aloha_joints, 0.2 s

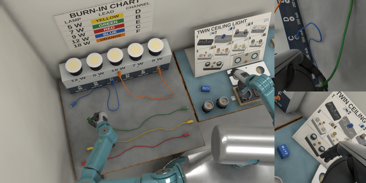R joints 24 33 -8 132 29 -105 27, 443 -271 154, -8 0 -100, 100 0 -8, 96, tips 15 -12 123, 21 106 124, 4 106 125. L joints 29 77 -51 111 11 -46 11, 483 483 64, 30 70 -65, -81 54 21, 1, tips 9 -35 123, 17 -57 124, 7 -45 63. Torso joints 280. Base. Camera 63 342 1445, 35 -9 -93, -27 -96 -1
[0.503, 1.339, -0.887, 1.935, 0.185, -0.811, 0.186, 0.02, 0.009, -0.035, 0.123, 0.017, -0.057, 0.124, 0.007, -0.045, 0.063, 0.419, 0.569, -0.135, 2.296, 0.511, -1.836, 0.479, 1.00, 0.015, -0.012, 0.123, 0.021, 0.106, 0.124, 0.004, 0.106, 0.125, 0.280, 0.000, 0.000, 0.000]

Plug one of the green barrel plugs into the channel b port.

[0.584, 1.314, -0.922, 1.886, 0.307, -0.727, -0.056, 0.00, 0.013, -0.055, 0.116, 0.020, -0.038, 0.115, 0.007, -0.045, 0.063, 0.419, 0.569, -0.135, 2.296, 0.512, -1.836, 0.479, 1.00, 0.015, -0.012, 0.123, 0.021, 0.106, 0.124, 0.004, 0.106, 0.125, 0.280, 0.000, 0.000, 0.000]
